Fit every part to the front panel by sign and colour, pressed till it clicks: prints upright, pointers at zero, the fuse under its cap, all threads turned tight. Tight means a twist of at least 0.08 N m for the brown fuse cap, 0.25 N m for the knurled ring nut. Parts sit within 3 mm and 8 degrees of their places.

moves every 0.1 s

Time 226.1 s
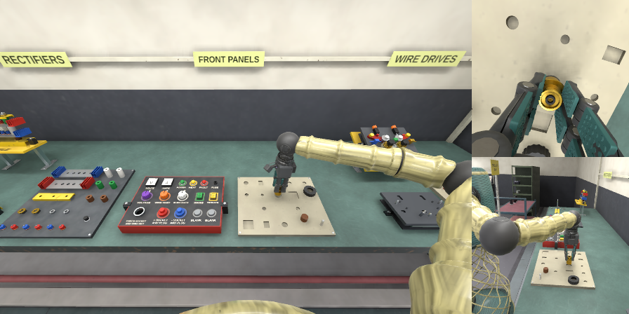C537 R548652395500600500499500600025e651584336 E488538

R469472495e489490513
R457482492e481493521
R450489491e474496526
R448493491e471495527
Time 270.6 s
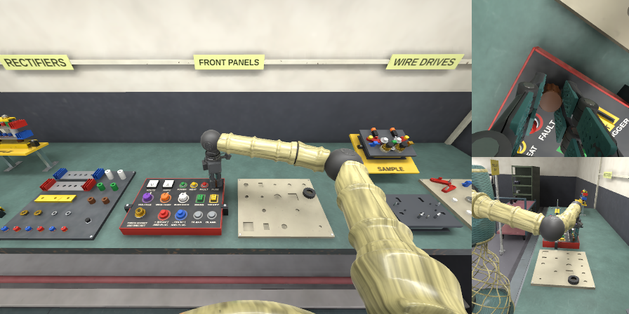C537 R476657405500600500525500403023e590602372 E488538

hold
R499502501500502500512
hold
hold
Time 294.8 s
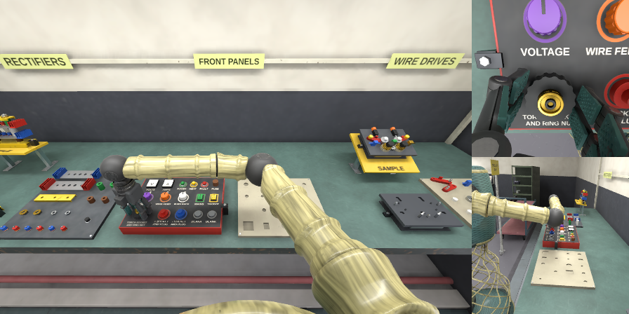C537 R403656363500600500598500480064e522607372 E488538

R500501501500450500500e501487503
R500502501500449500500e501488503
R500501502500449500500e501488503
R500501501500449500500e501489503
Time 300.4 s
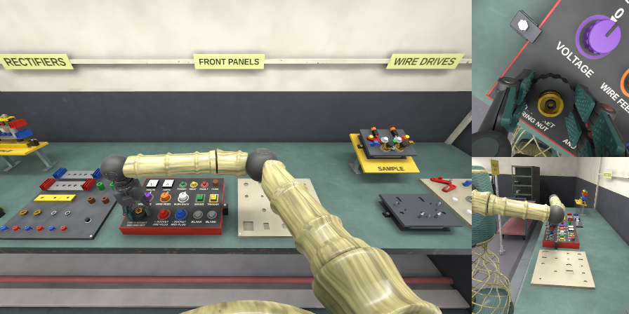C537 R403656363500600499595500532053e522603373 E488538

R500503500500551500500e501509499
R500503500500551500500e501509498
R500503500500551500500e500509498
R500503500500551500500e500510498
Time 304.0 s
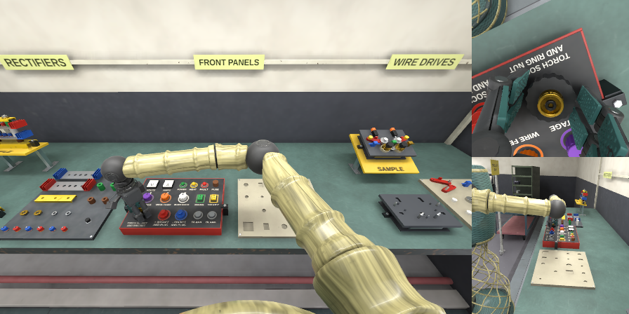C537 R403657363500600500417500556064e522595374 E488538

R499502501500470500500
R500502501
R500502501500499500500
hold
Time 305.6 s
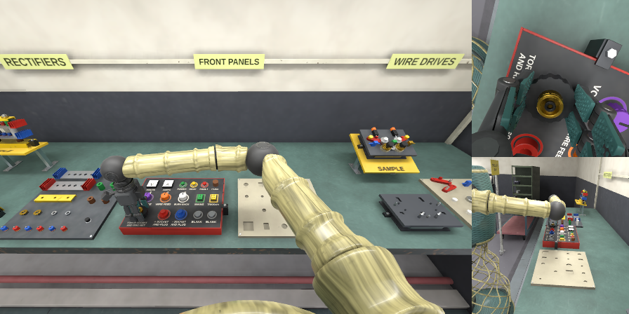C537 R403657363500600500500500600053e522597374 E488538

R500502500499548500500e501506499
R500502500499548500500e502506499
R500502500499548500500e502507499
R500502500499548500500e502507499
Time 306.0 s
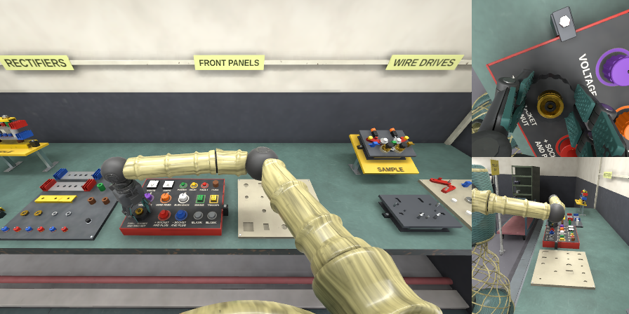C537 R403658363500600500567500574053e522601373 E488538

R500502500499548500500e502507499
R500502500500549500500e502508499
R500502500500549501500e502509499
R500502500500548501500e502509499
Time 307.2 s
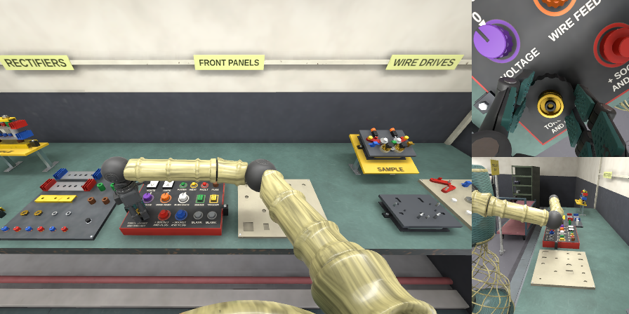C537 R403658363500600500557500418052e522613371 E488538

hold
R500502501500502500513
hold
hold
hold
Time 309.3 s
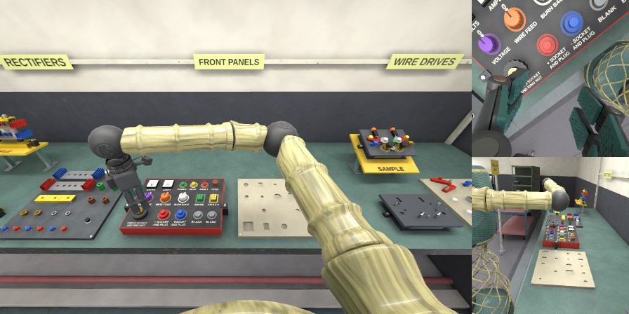C537 R418623350500600501555501417065e535580378 E488538

R500501501
hold
hold
hold
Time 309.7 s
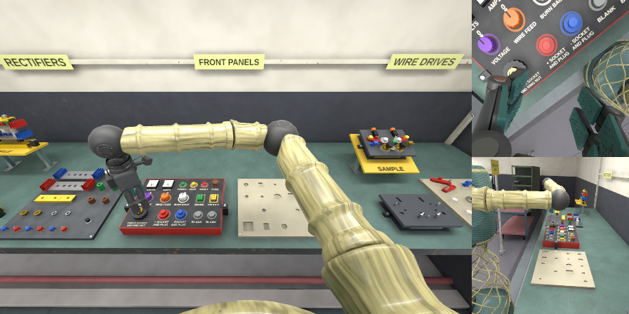C537 R419623350500600500555500417065e535579378 E488538

hold
hold
hold
hold
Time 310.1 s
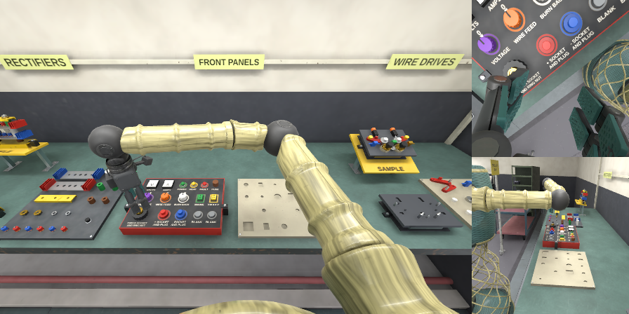C537 R419623350500600500555500417065e535579378 E488538

hold
hold
hold
hold
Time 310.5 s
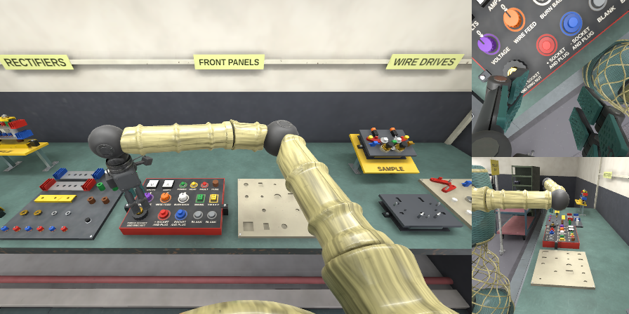C537 R419623350500600500555500417065e535579378 E488538

done
